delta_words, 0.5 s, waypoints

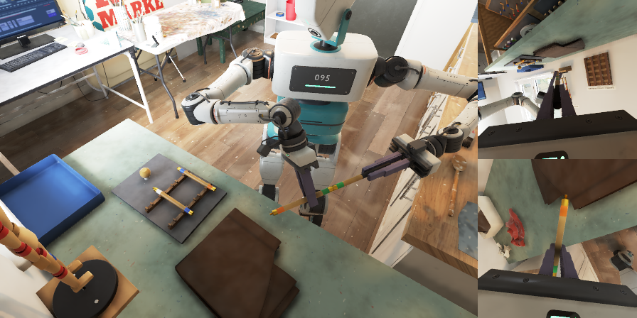R 192 608 416, 33 86 -40, -20 47 86, 13. L 362 568 477, -93 19 -32, 32 -4 -95, 14. Base. Camera 1612, -1 73 69, 100 1 0

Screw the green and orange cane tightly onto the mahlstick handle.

R right 0 tipaway 8 ccw 1 tipleft 3 close 5 L up 1 tipnear 59 cw 12 tipright 20 close 14
